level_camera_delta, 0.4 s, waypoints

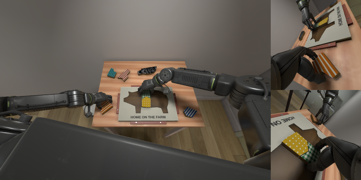R 68 602 325, 0 100 -1, -100 0 4, 47, tips 13 9 105, 20 69 105, 5 69 105, -9 36 47, -18 35 43. L -182 611 252, 0 100 0, -78 0 -63, 60, tips 12 -3 104, 20 -76 105, 6 -75 105, -8 -34 56, -18 -33 50. Base. Head 12 60. Camera 630, 0 87 50, 100 0 0

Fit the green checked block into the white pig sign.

R500500500500500500502t500498500i500501500m500501500r500500500l500500500 L500500500500500500488t500493500i500507500m499507500l500500500 B500500500
